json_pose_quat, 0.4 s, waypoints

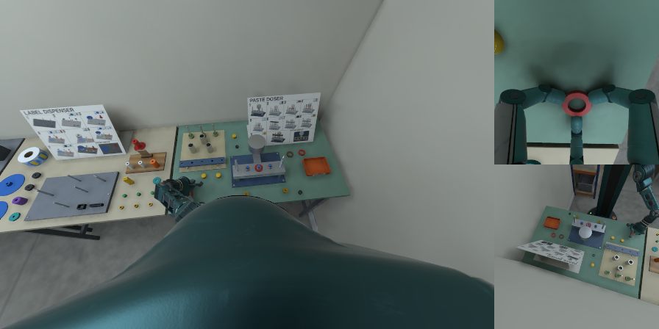R 437 274 -11, 0 0 -100, -87 49 0, 38, tips 0 -27 135, 24 14 135, -24 14 135. Base. Camera 95 -8 873, 49 -6 -87, -12 -99 0
{"arm": {"position": [0.437, 0.274, -0.011], "rotation": [0.001, -0.507, 0.862, 0.002], "gripper": 0.038, "thumb": [0.000, -0.027, 0.135], "index": [0.024, 0.014, 0.135], "middle": [-0.024, 0.014, 0.135]}, "base": [0.000, 0.000, 0.000]}

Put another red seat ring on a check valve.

{"arm": {"position": [0.440, 0.267, 0.014], "rotation": [0.000, -0.481, 0.877, 0.002], "gripper": 0.023, "thumb": [0.000, -0.022, 0.133], "index": [0.017, 0.010, 0.132], "middle": [-0.016, 0.009, 0.131]}}
